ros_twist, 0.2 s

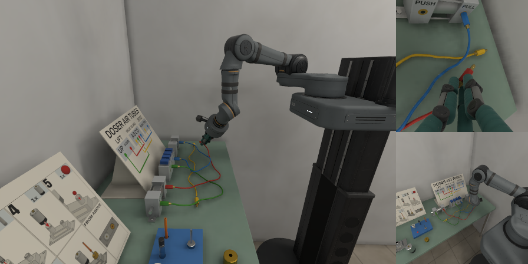R 529 -177 77, 34 -58 -74, 39 -63 67, 10. Base. Camera 540 780 477, 2 -94 -34, -100 -2 1

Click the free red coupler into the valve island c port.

twist: {linear: {x: 0.024, y: 0.123, z: 0.052}, angular: {x: 0.01, y: 0.00, z: 0.64}}
gripper: {position: 0.000}
cmd_vel: {linear: {x: 0.000, y: 0.000}, angular: {z: 0.00}}
